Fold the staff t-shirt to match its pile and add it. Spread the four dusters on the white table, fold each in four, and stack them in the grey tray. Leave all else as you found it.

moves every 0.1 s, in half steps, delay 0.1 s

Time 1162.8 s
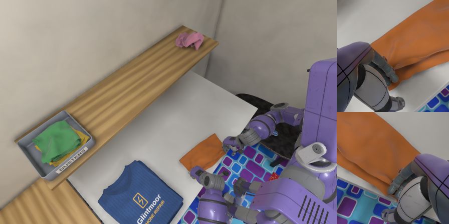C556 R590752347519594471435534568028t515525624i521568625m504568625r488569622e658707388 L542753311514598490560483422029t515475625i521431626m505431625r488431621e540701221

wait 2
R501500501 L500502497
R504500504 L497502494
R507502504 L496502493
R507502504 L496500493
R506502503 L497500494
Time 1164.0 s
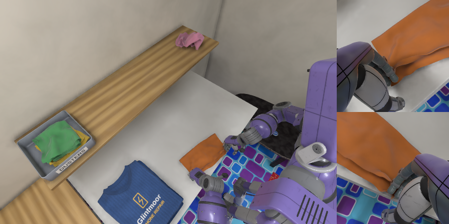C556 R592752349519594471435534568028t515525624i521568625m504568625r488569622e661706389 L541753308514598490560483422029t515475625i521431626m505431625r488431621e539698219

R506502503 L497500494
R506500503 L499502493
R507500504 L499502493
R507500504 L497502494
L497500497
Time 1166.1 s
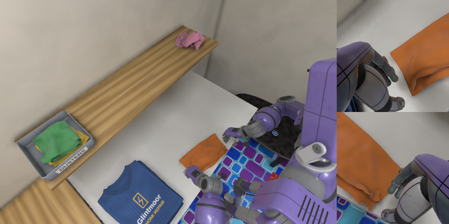C556 R590743358514597483426522564028t515525624i521568625m504568625r488569622e664699394 L534743309507600496560492421029t515475625i521431626m505431625r488431621e536692216

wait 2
R494500506503498503500 L496500510501500501500
R486500511506496506500 L490500521504500504500
R478500518508496509500 L481502535506500506500
R473502521511494512500e497494506 L475504543507500507500
R470504523514494514500 L475504546507500507500
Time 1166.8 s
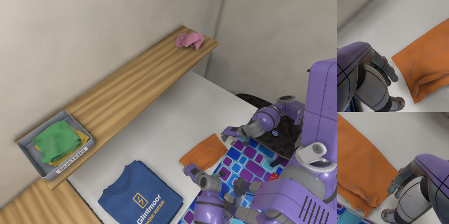C556 R588743360511598487424517563028t515525624i521568625m504568625r488569622e663699394 L532743313505600498560496420029t515475625i521431626m505431625r488431621e536695219

R470504523514494514500 L478504546508500509500
R470504520511494514500 L479506545508500509500
R471506519511494514500 L480508546508500509500
R470510520512492516500 L480510549508500509500
R468514522514494514500 L483512552508500509500
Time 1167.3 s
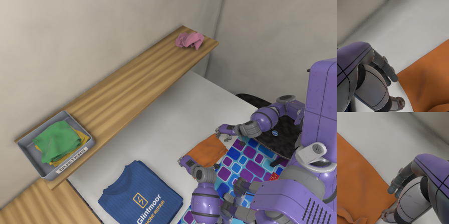C556 R579744366500600498420501560028t515525624i521568625m504568625r488569622e663699395 L526745326498600505560505420029t515475625i521431626m505431625r488431621e537703228

R468518522512494513500 L485516553508500509500e505524540
R468524519510494513500 L487522551508500509500e506524538
R477530516510494513500 L492528541508500509500
R487536510508496512500 L495532527507498507500
R494534503505498509500 L497530511
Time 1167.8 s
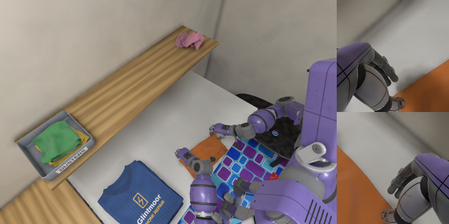C556 R571749372488599508417485554028t515525624i521568625m504568625r488569622e663701393 L522750339491599512559515421029t515475625i521431626m505431625r488431621e539710238

R497530500e500506494 L500528503
L500518500
R499506501
R500500500
hold
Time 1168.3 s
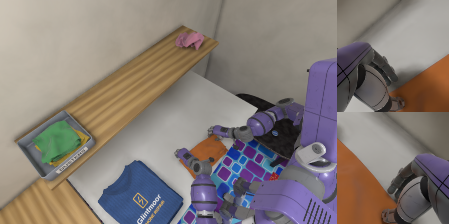C556 R570755373484598510417481553028t515525624i521568625m504568625r488569622e664702392 L521755340489599513560517422029t515475625i521431626m505431625r488431621e541712239

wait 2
L500502500
R500502500
R500504500 L500504500
R500504500 L499504501
R500504500 L499506501
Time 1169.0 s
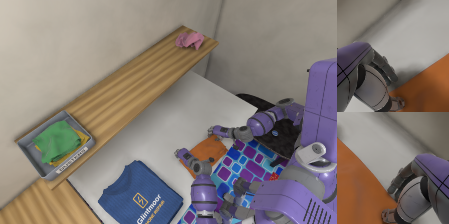C556 R570756373484598510417481553028t515525624i521568625m504568625r488569622e664702392 L521756340489599513560517422029t515475625i521431626m505431625r488431621e542712239

hold
R499502501 L500504500
R499502501 L500506500t500499500
hold
R500502500 Lt500499500
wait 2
R497502500 L496506501501502499500
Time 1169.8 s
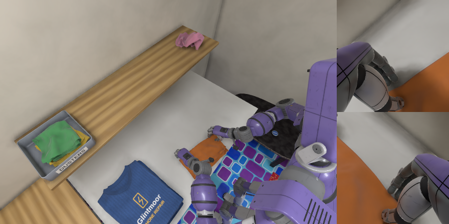C556 R570756373484598510417481553028t515525624i521568625m504568625r488569622e664702391 L521756341489599513560517422028t515475624i521431626m505431625r488431621e542712239

R496502498 L491504505503504500500
R496502498500502500500 L487504507
R494502500 L487502510500504500500
R493502498t501500500 L487502510500506500500
R493502498 L486502511
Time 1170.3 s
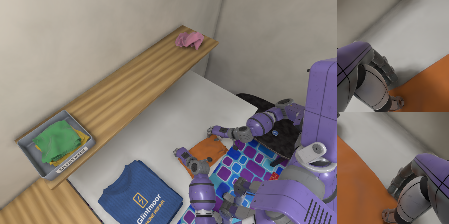C556 R569756372484598510418481554028t514525624i521568625m504568625r488569622e663703391 L520756342490598514558518420028t515474624i521431626m505431625r488431621e540712240

R494502497500502500500 L486502511500504500500
R494502497 L486502514500506500500t500501500
R494502497500502500500t502499500 L486500514500506500500
R494502497 L485500517501506501500
R492502497501502501500 L484500518501506501500
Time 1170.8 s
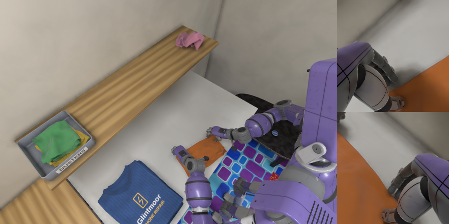C556 R568756372485598510418481555027t514526624i521568625m504568625r488569622e662704390 L516756345491599514554517418029t515475624i521431626m505431625r488431621e538710242

R492502497 L483500519500508500500
R493502496500504500500 L481500521500508500500
R493502496 L482500522500508500500
R493502496500504500500 L482502525501510499500t500499500
R492502497t501499501 L482502528501510499500
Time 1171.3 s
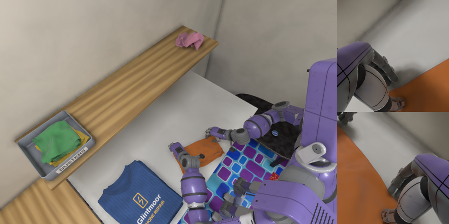C556 R566756371485598511420481556028t515526624i521568625m504568625r488569622e660706389 L512756350491598515548517414029t515475624i521431626m505431625r488431621e535709247

R490502496500502500500 L482502528501510501500
R492502494500502500500 L484502529501510501500
R492504494500504500500 L482500531500512500500
R492504494500504500500 L485500534500512500500
R493502493500504500500t501498500 L486498535500512500500
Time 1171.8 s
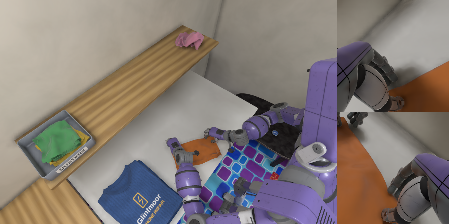C556 R564756370485598511421481558028t515526625i521568625m504568625r488569622e657708388 L508756357493598516540518410028t515475624i521431626m505431625r488431621e531706254

R493502493500504500500 L488498536500512500500
R493502493500504500500 L491498537500512500500
R496502493500504500500 L493500537503514500500
R497502494 L496500528503512500500
L497500514
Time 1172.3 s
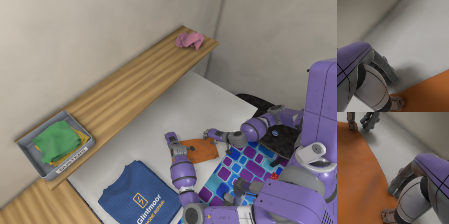C556 R562756368486598512423481561028t515525624i521568625m504568625r488569622e654710386 L505756367495598517529518406028t515475624i521431626m505431625r488431621e528703263

hold
hold
hold
R500504500 L501502501
L501504501
L500506500
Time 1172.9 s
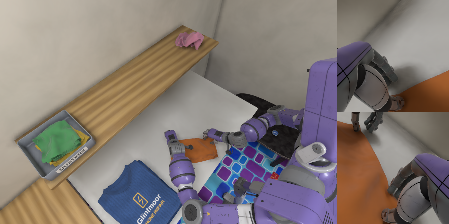C556 R562756368485598512423481561028t515525624i521568625m504568625r488569622e654710385 L505756369495598518527518405028t515475624i521431626m505431625r488431621e528703265

L499506501
L499508501
Lt500501500
L499506499
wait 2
L500504500t500502501
Rt500497501
hold
R499502499 L499506501
R497504497501502501500 L500506514497504500500t500502500
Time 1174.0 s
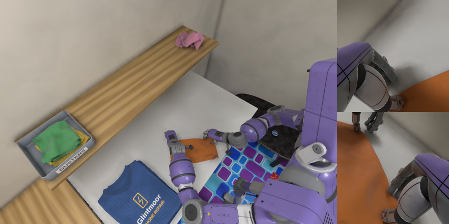C556 R562756367485598512423481561028t515526624i521568625m504568625r488569622e654710385 L505756369495598518527518405028t515474625i521431626m505431625r488431621e528703265

R497504494501504501500 L501506527497510500500
R499504493501506501500 L502504534497514500500t501502500
R499504490t502498500 L505502537500514500500
R500504492500504500500 L508502537500514500500
R502504490500504500500 L512500536500514500500t501500500
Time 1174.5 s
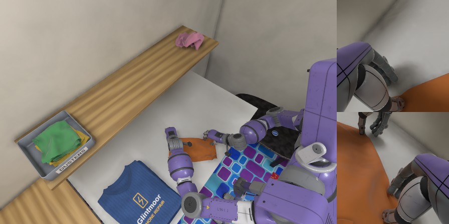C556 R562756366485598513425480564028t514525625i521568625m504568625r488569622e653712384 L505756375497599516519517403030t515477624i521431626m505431625r488431621e527700273

R502504490500504500500t502497500 L513500534500514500500t501499500
R502504490500504500500 L513500534500512500500
R503504492500504500500t502496501 L518500533501512499500
R504504490500504500500 L519502532501512499500t501498500
R504506490t500501500i500499500m500499500r500496500 L519504529501512501500
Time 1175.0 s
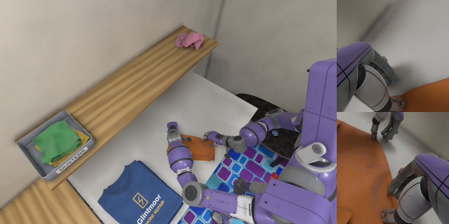C556 R562756364485598514428480566027t515526624i521568625m504568625r488569622e652714382 L509756384499599516508516402030t515476624i521431626m505431625r488431621e528698282

R504506490500502500500t500506499i500496500m500498500r500494500 L521504527501512501500
R506506492500504500500t500508498i500495499m500497499 L521502525500510500500t500499500
R506504492t501504499 L519502523500510500500
R506502494500502500500t500500501i500499500m500498500r500498500 L521502522500510500500
R506502494500502500500t500497501 L522500520500510500500
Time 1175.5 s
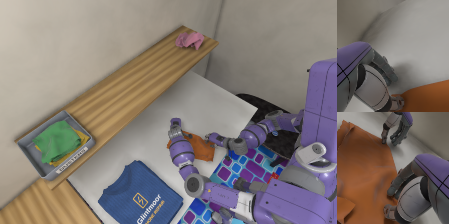C556 R563757362486598514430480568016t515534622i521564624m504566624r488563622e652715380 L514756391500599517497517401028t515474624i521431626m505431625r488431621e531698290

R504504496500504500500t500496501r500498500 L522502518500508500500
R506504494t500497501m500499500r500498500 L519502517500506500500
R506504494t500496501 L519502515500506500500t501501500
R506506494499502499500 L519502515501508499500
R504504496 L518502513501508499500
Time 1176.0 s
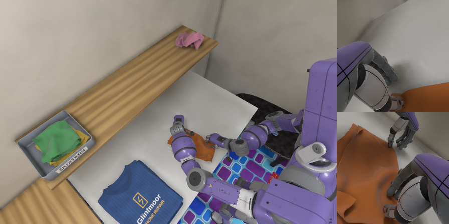C556 R565757361486598514431480570016t516534623i521564625m504565625r488560622e652716378 L519756395501599516490517402028t515474624i521431626m505431625r488431621e534697295

R504504496500502500500i500501500 L517502512500506500500
R506504494 L515502510500504500500
R506504494500502500500 L515504510500504500500
R504506496 L514502509500504500500
R503504497t499494501 L514502509500504500500
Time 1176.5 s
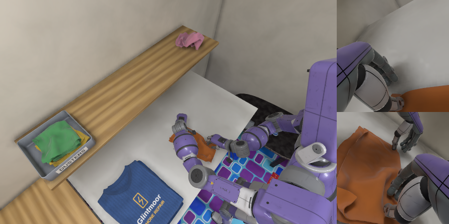C556 R566757360486598514432480571015t516534622i521565625m504564625r488560622e653717378 L524756398502599517485517403028t515475624i521431626m505431625r488431621e536697298

R504504496t499494502 L513504507500504500500
L513502507500504500500
hold
hold
L500502500
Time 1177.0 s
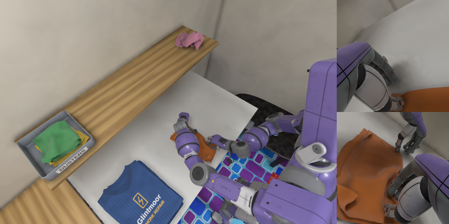C556 R566757359486598514433480571015t516534623i521565625m504564625r488560622e653717377 L527757400503599516482517403028t515475624i521431626m505431625r488431621e537697300

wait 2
R503500500 L500498500
R501492499 L500492500
R500482500 L499482499t501501501
R497472503r500499500 L497474494
R498466513499496499500t500497500i500502500m500503500r500508500 L493468484500492497500t499500500
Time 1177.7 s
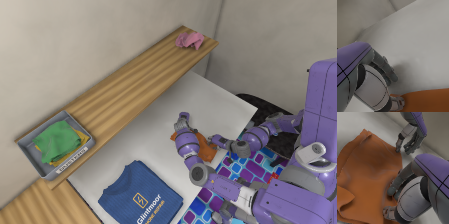C556 R567755359487598514432480571020t515529624i521565625m504564625r488560622e653717377 L527755400503599516482517403029t516475624i521431626m505431625r488431621e536696299

R501462524497490497500t500496500i500503500m500504500r500509500 L488464470496484496500
R505462537494488497500 L481462454496480496500
R505466543494488497500e520458547 L477464444496480496500
R502470548494488497500 L472472438496476496500
R496474548494486497500 L470480443497474494500
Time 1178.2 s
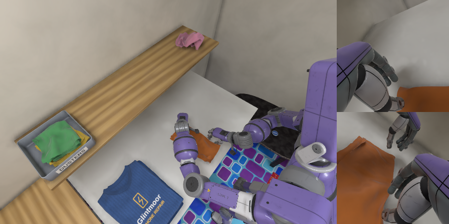C556 R567746365487599510427484566028t515525624i521568625m504568625r488569622e655711385 L523746391503599515495515401029t515475625i521431626m505431625r488431621e529696287

R492480549494486497500 L469486441497472494500
R487480551494486500500 L469486441496472496500
R483482555494486500500 L465488437496472498500
R480486555494486500500 L465490437497472497500
R476488559494486500500 L459492434496470496500e487494440
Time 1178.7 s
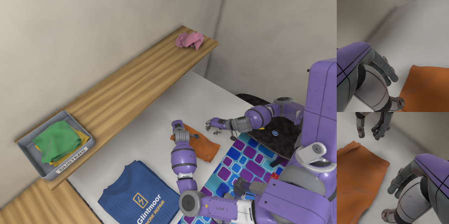C556 R565741378488599504419488557028t515525624i521568625m504568625r488569622e660700394 L515741376503599513520512403029t515475625i521431626m505431625r488431621e524697271

R473490559496488498500 L459494434496472496500
R476494550496490498500 L465498445497478497500
R481496538496492498500 L474500458499484499500
R490498521 L486500477
L496500493
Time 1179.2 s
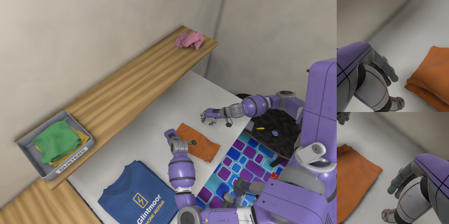C556 R559739391490599498413492549028t515525624i521568625m504568625r488569622e659693399 L506740361503599512541510409029t515475625i521431626m505431625r488431621e522696258

hold
hold
L500500500
hold
R500502500 L500500500500498500500
R501502499
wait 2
